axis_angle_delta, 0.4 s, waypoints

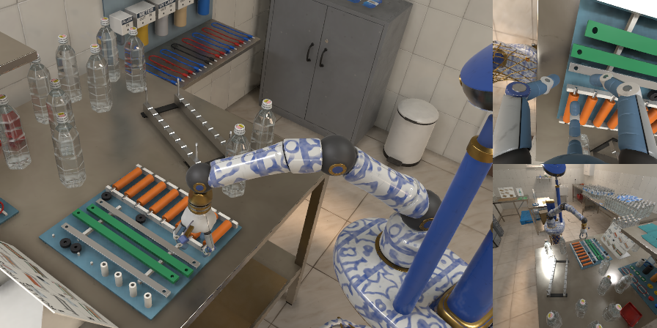R 401 478 96, 1 0 -100, 100 0 1, 53, tips 0 -35 147, 30 17 147, -30 17 147. Base. Camera -335 1014 1200, 55 -51 -66, -62 -78 9

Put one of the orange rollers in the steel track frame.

position: 0.0 0.0 0.0; rotation: 0.80 0.60 0.03 0.1; gripper: 5.4; index: 0.0 0.0 0.0; middle: 0.0 0.0 0.0
base: 7.9 -8.9 6.7
